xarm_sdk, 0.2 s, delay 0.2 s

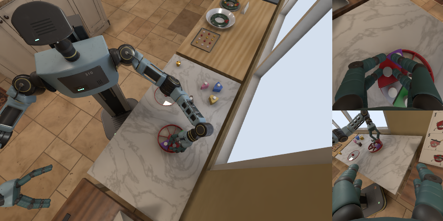R 535 -240 298, 16 84 -53, 89 -36 -30, 112, tips 19 -66 131, 19 66 131, -19 66 131, -19 -66 131. L 561 294 112, -5 -66 -75, -100 9 -1, 7, tips 19 13 130, 19 -10 129, -19 -17 131, -19 17 131. Base. Camera 672 195 946, -35 16 -92, 39 92 1
right.set_servo_cartesian([534.7, -239.7, 298.3, -150.3, -52.7, 43.8])
right.set_gripper_position(850)
right.move_thumb(18.6, -65.8, 131.2)
right.move_index(18.6, 65.7, 131.2)
right.move_middle(-18.6, 65.7, 131.2)
right.move_ring(-18.6, -65.7, 131.2)
left.set_servo_cartesian([561.3, 293.6, 112.5, -179.5, -41.4, -95.4])
left.set_gripper_position(57)
left.move_thumb(18.6, 13.5, 129.8)
left.move_index(18.6, -10.2, 129.0)
left.move_middle(-18.6, -16.8, 130.6)
left.move_ring(-18.6, 16.7, 130.7)
base.move(0.0, 0.0, 0.0)

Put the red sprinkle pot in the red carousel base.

right.set_servo_cartesian([534.6, -239.8, 298.3, -150.4, -52.7, 43.8])
left.set_servo_cartesian([561.9, 293.3, 90.4, -179.6, -41.3, -94.9])
left.set_gripper_position(0)
left.move_thumb(18.6, 7.9, 127.6)
left.move_index(18.6, -2.6, 125.6)
left.move_middle(-18.6, -3.3, 125.4)
left.move_ring(-18.6, 2.8, 125.6)
